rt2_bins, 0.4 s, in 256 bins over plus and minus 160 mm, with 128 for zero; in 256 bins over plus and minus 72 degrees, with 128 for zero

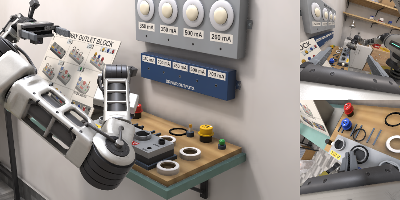R 407 -116 91, 35 55 -76, 67 -71 -21, 3. L 386 207 293, 8 -99 -7, -100 -8 1, 110. Camera -225 -1053 506, 60 74 -30, 78 -63 0

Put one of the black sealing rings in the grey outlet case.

0 128 128 128 128 128 129 220 128 128 128 128 128 128 0
